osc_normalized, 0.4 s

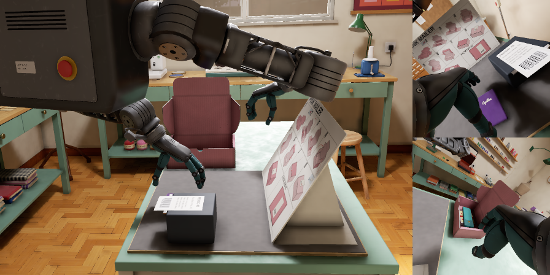R 551 -288 994, 4 17 -98, 20 96 18, 46, tips 15 17 125, 21 78 125, 4 77 125, -12 78 122. L 199 -146 891, 1 0 -100, -21 98 0, 96, tips 15 16 121, 21 -110 122, 4 -110 123, -13 -111 120. Base. Camera -751 -615 1362, 88 35 -31, 36 -93 -3

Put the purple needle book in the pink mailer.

[0.000, 0.000, 0.000, 0.000, 0.000, 0.000, 0.05, 0.000, 0.000, 0.000, 0.000, 0.000, 0.000, 0.000, 0.000, 0.000, 0.000, 0.000, 0.000, 0.005, -0.007, -0.224, 0.001, 0.000, 0.023, -1.00, 0.000, 0.000, 0.000, 0.000, 0.000, 0.000, 0.000, 0.000, 0.000, 0.000, 0.000, 0.000, 0.000, 0.000, 0.000]
